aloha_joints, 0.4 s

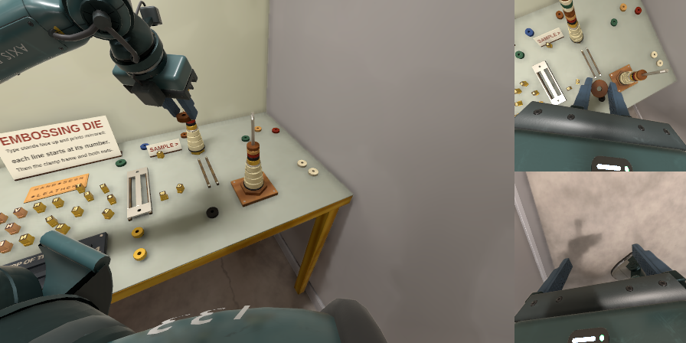R joints 2 19 -131 17 15 4 -121, -32 -372 320, -19 -5 -98, -81 58 13, 110. L joints 116 74 -87 125 -94 94 57, 422 316 1083, 49 7 -87, 13 -99 -1, 30. Torso joints 341. Base. Head 21 42. Camera 107 31 1276, 69 27 -67, 36 -93 0
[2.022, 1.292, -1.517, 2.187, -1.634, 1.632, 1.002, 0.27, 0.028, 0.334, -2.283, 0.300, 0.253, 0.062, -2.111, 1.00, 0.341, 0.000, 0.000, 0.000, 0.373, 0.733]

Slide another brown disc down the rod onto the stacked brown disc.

[2.069, 0.937, -1.594, 2.000, -1.646, 1.629, 1.228, 0.18, 0.030, 0.342, -2.264, 0.314, 0.221, 0.055, -2.098, 1.00, 0.341, 0.000, 0.000, 0.000, 0.372, 0.731]
